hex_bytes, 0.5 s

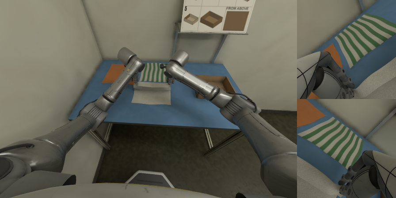R 146 517 584, -1 99 -16, 8 16 98, 0, tips 17 41 133, 26 54 136, 6 53 135, -11 51 131. L -90 517 605, -1 99 -16, -8 -16 -98, 0, tips 16 -36 133, 25 -50 134, 8 -49 134, -11 -51 131. Base. Head 5 50. Camera 1415, 0 77 64, 100 0 0

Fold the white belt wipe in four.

80885780E8177FF800FFF8008008008008008008008008008008008008017AB81C8057F9800FFF800800800800800800800800800800800800800800800800800
